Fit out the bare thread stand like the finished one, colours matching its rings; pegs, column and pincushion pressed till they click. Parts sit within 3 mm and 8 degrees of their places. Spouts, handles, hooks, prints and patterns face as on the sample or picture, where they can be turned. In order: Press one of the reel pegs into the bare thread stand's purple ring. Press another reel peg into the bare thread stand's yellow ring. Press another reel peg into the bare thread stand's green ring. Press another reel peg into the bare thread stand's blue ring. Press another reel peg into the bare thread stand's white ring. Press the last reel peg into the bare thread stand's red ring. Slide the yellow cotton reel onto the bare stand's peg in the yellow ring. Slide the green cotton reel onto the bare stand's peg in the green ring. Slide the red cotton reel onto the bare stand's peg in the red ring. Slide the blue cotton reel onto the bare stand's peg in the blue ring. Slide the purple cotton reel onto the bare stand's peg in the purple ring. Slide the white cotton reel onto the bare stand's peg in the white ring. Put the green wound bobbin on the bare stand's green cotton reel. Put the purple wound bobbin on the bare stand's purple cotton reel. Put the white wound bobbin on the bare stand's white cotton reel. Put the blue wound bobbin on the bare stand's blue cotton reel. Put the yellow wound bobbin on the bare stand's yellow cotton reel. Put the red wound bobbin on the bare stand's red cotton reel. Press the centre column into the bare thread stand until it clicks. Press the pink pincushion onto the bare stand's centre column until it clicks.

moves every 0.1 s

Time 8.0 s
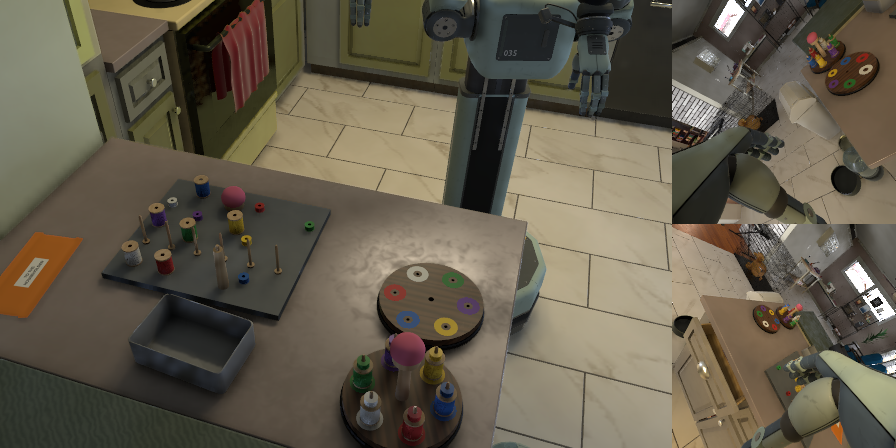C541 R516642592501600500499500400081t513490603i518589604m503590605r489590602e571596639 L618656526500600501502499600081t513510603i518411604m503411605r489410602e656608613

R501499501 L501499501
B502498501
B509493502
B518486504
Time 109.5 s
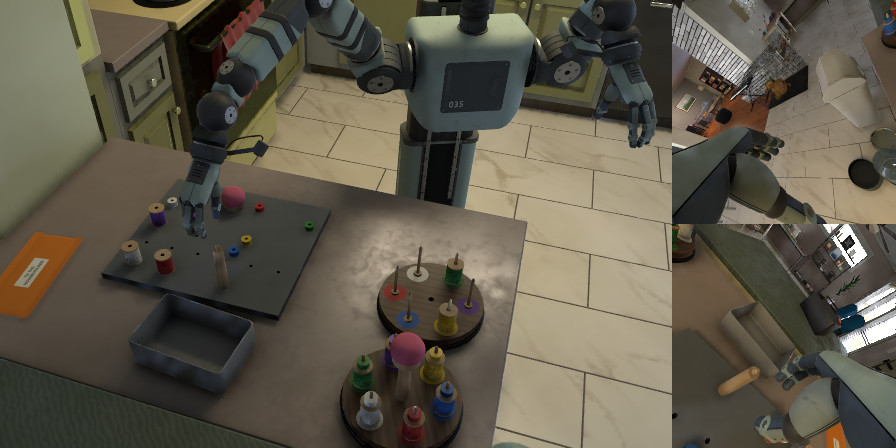C541 R440690472501600500460500408042t512512605i520566605m505567606r492534555e487615549 L627656498500600501462499593081t513510603i518411604m503411605r489410602e655600577

R452514505500507500500
R459518504499506501500
R467522504499505501500
R479521503500504500500
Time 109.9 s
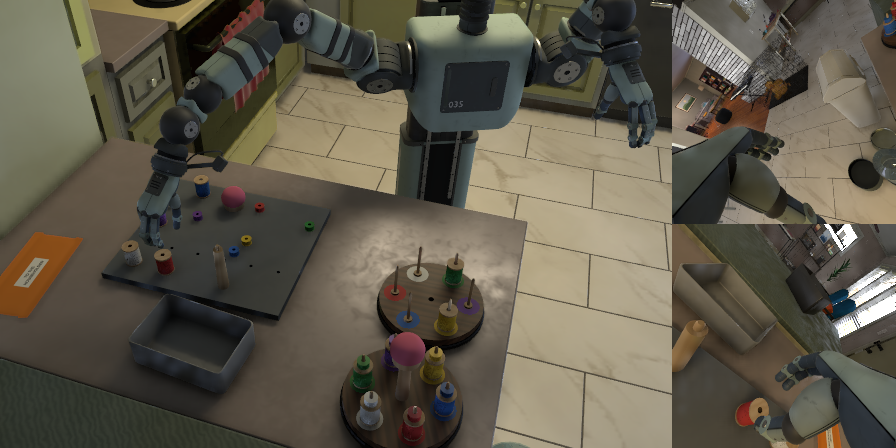C541 R421699473501600500452500412042t512512605i520566605m505567606r492534555e477626546 L627656498500600501462499593081t513510603i518411604m503411605r489410602e655600577

R490519502
R498512501499501501500
hold
hold
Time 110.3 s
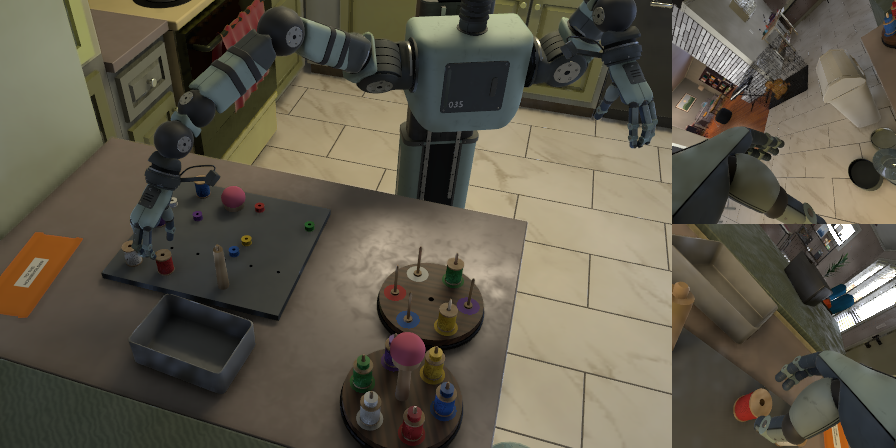C541 R418705473501600499450500414042t512512605i520566605m505567606r492534555e474630545 L628656498500600501462499593081t513510603i518411604m503411605r489410602e655600577

R501498501500500500500
hold
hold
R501507501
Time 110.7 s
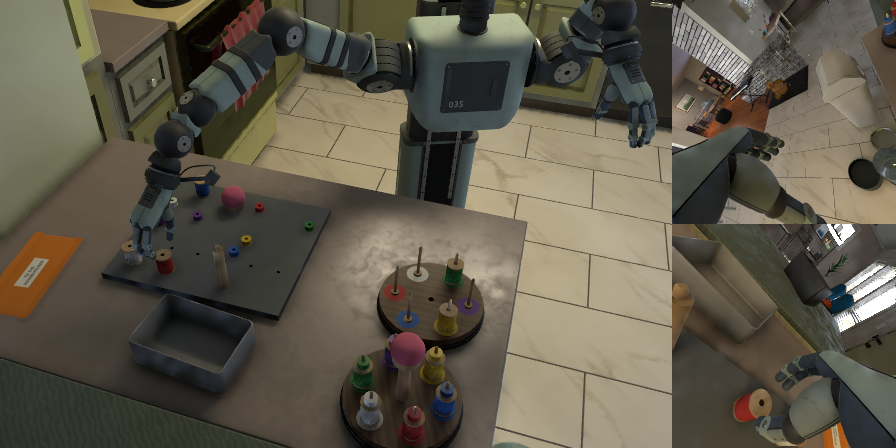C541 R418705473501600499449500414042t512512605i520566605m505567606r492534555e474630544 L627656498500600501462499593081t513510603i518411604m503411605r489410602e655600577

R501517501501500500500t500501500i500499500m500499500
R501518501t500503499m500498499
R501513501t500501500m500499500
R501506501t500502500m500499500
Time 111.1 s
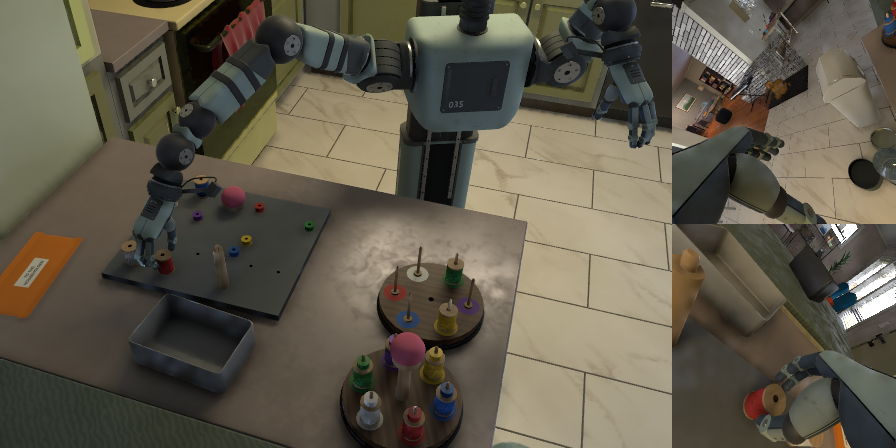C541 R418712473501600501449501414039t513514604i520566605m505565605r492534555e473634543 L627656498500600501462499593081t513510603i518411604m503411605r489410602e655600577

Rt500506500i499497500m500497500r500500499
Rt500501500i499500500m501500500r500500501
Rt500504500i500497500m500497500r500499500
R501499501t500501500m500498500r500500501
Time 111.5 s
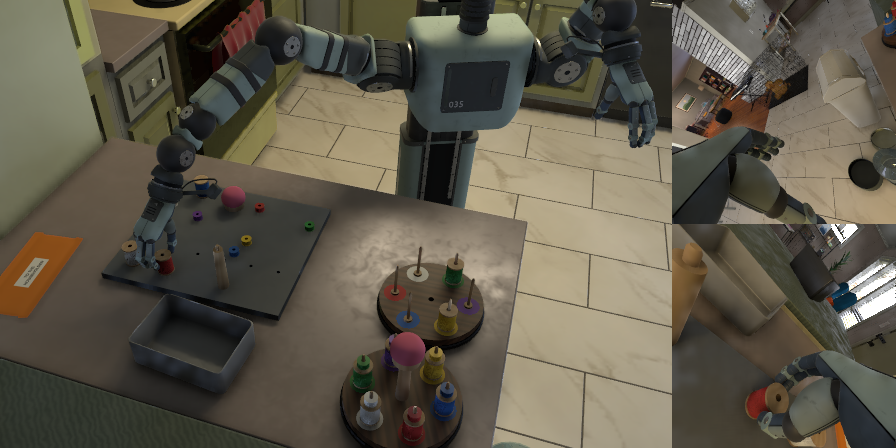C541 R418712473501600500449501414034t513517604i520564605m505564605r492534555e473634543 L628656498500600501462499593081t513510603i518411604m503411605r489410602e655600577

Rt500504500i500495500m500495500
Rt500504500i500495500m500495500
Rt500504500i500495500m500495500
Rt500499500i501500500m500495500
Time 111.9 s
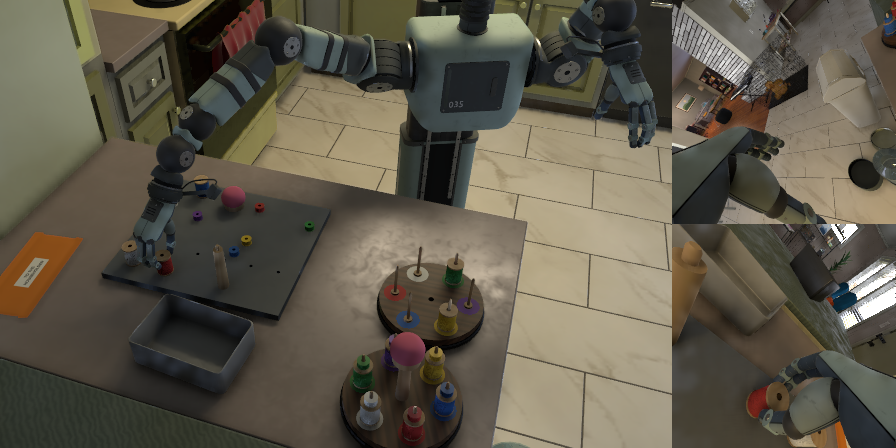C541 R418712473501600500449501414027t513519605i520559605m505559606r492534556e473634543 L627656498500600501462499593081t513510603i518411604m503411605r489410602e655600577

Rt500501500i500499500m500499500
Rt500506499i499498500m500498499r500500499
Rt501511498i499496499m500498499r500500497
Rt501508498
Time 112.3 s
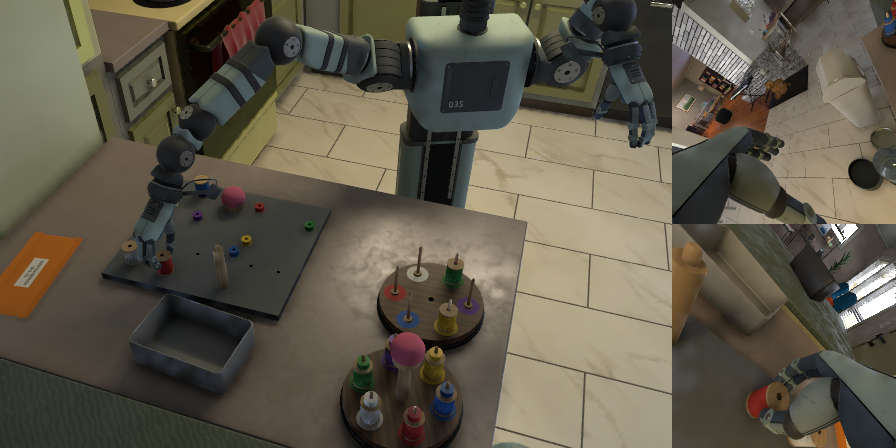C541 R418712473501600500449501414026t513520605i520559606m505558605r492534555e473634543 L627656498500600501462499593081t513510603i518411604m503411605r489410602e655600577

R501496501m500497499
R502487501r500500498
R504475501500499500500t500507499r500500498
R510464501500497500500r500500498
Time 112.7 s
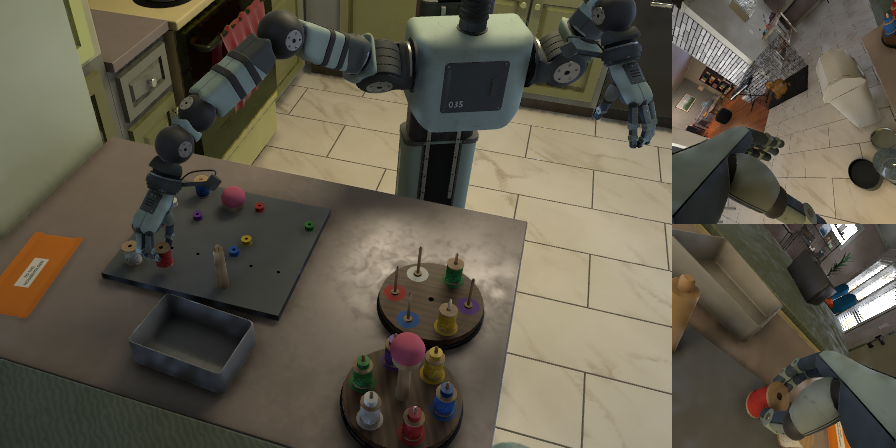C541 R419705473501600501451501413026t513520604i520559605m505558605r492534551e474631544 L627656498500600501462499593081t513510603i518411604m503411605r489410602e655600577

R519457499500495500500
R529458497500494500500r500500498
R537463495500494500500
R542470495500493500500
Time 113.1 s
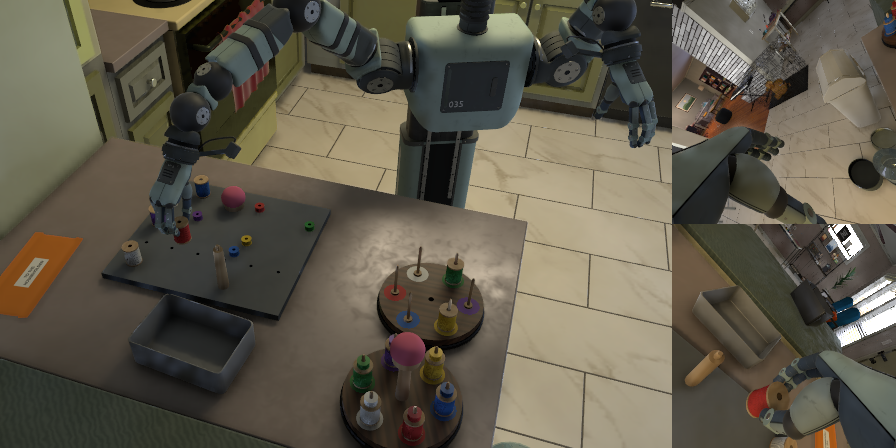C541 R432688471501600500459501409026t512520604i520559605m505558605r492534550e482619547 L628656498500600501462499593081t513510603i518411604m503411605r489410602e655600577

R545476494500492500500r500501498
R549480493500492500500
R550484493500492500500
R551487493500492500500
